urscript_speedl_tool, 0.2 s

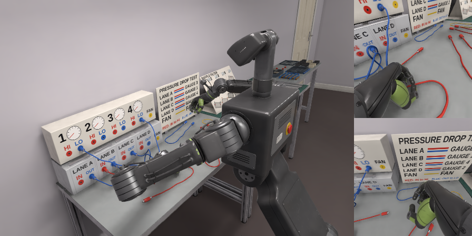R 56 552 1252, -47 81 -35, -49 10 87, 4, tips 18 33 106, 18 61 108, 6 43 74, -10 40 67, -21 39 60. L -53 739 979, 38 89 24, 52 0 -85, 0, tips 19 -38 107, 20 -52 108, 7 -44 65, -10 -40 58, -21 -40 53. Base. Camera 738, -3 42 91, 100 6 0

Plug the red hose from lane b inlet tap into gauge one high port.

speedl(in_tool([0.000, 0.000, 0.000, 0.00, 0.00, 0.00]), a=5) # right
rq_move(244) # right
set_thumb([0.000, 0.000, 0.000]) # right
set_index([0.000, 0.000, 0.000]) # right
set_middle([0.000, 0.000, 0.000]) # right
set_ring([0.000, 0.000, 0.000]) # right
set_little([0.000, 0.000, 0.000]) # right
speedl(in_tool([0.002, 0.000, -0.002, 0.00, 0.00, 0.00]), a=5) # left
rq_move(255) # left
set_thumb([0.000, 0.000, 0.000]) # left
set_index([0.000, 0.000, 0.000]) # left
set_middle([0.000, -0.003, -0.005]) # left
set_ring([0.000, -0.004, -0.006]) # left
set_little([-0.001, -0.002, -0.005]) # left
set_base([0.000, 0.000, 0.00])
